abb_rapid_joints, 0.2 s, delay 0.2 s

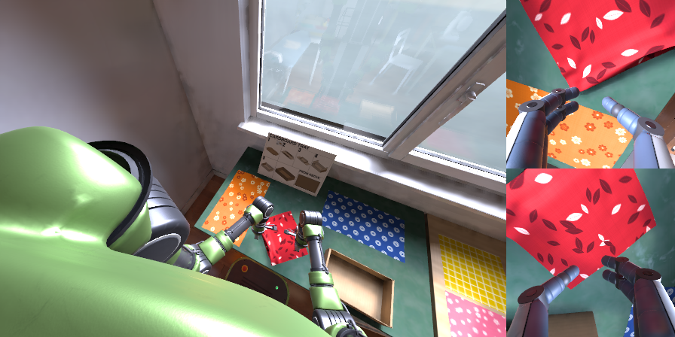R joints -23 -4 88 7 -113 13, 372 -85 74, 17 4 -98, 97 19 18, 32, tips 0 -25 146, 12 24 147, -12 24 147. L joints -20 -11 95 15 -109 33, 334 116 73, 18 4 -98, -96 -19 -19, 33, tips 0 25 145, 12 -24 146, -12 -24 147. Torso joints 775. Base. Camera 96 32 1010, 50 25 -83, 45 -89 0
T_ROB_R: MoveAbsJ [-23.5,-3.8,87.6,7.0,-112.6,13.3], vmax, fine, tool0;
T_ROB_R: g_MoveTo 32.2;
T_ROB_R: Set_thumb [0.0,-25.3,145.8];
T_ROB_R: Set_index [11.5,23.9,147.0];
T_ROB_R: Set_middle [-11.5,24.2,146.6];
T_ROB_L: MoveAbsJ [-19.8,-11.4,94.9,15.1,-108.7,32.7], vmax, fine, tool0;
T_ROB_L: g_MoveTo 32.7;
T_ROB_L: Set_thumb [0.0,25.4,145.2];
T_ROB_L: Set_index [11.5,-24.4,146.4];
T_ROB_L: Set_middle [-11.5,-24.3,146.6];
Set_torso [775.4];
Set_base [0.0,0.0,0.0];

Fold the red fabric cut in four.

T_ROB_R: MoveAbsJ [-21.9,4.7,77.0,-3.7,-114.0,-6.8], vmax, fine, tool0;
T_ROB_R: g_MoveTo 32.1;
T_ROB_R: Set_thumb [0.0,-25.2,145.8];
T_ROB_R: Set_index [11.5,23.6,146.9];
T_ROB_R: Set_middle [-11.5,24.5,147.1];
T_ROB_L: MoveAbsJ [-22.4,-10.5,92.9,25.3,-103.3,52.0], vmax, fine, tool0;
T_ROB_L: g_MoveTo 32.3;
T_ROB_L: Set_thumb [0.0,26.0,145.2];
T_ROB_L: Set_index [11.5,-24.2,146.4];
T_ROB_L: Set_middle [-11.5,-24.1,146.7];
Set_base [-0.1,-0.2,0.0];
